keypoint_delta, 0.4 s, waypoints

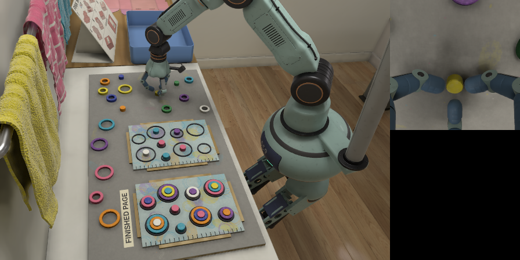R -77 810 1079, -1 100 0, -55 0 -83, 26, tips 0 -21 132, 18 11 133, -18 10 133. Base. Camera 839, 6 68 73, 100 -9 0

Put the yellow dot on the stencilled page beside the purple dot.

R500513500498500496503500504t500501500i500499500m501500500 B500500500
